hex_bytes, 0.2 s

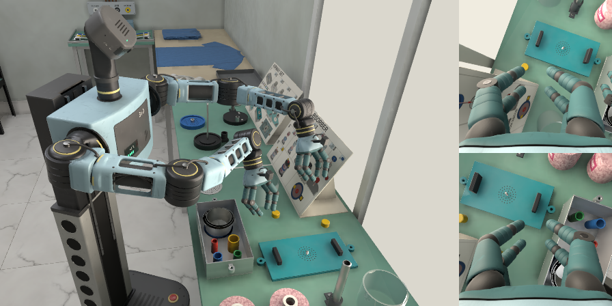R 128 746 853, 25 86 -43, -86 -1 -51, 32, tips 18 -24 131, 19 24 131, -19 24 131, -19 -24 131. L 302 686 958, 25 86 -43, -86 -1 -51, 32, tips 19 24 131, 19 -24 132, -19 -24 131, -19 24 131. Base. Camera 885, 2 54 84, 100 -3 0

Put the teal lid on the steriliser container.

800800800800800800B6F800800800800800800800800800800800800800800800800800800B628008008008008008008008008008008008009789B8693
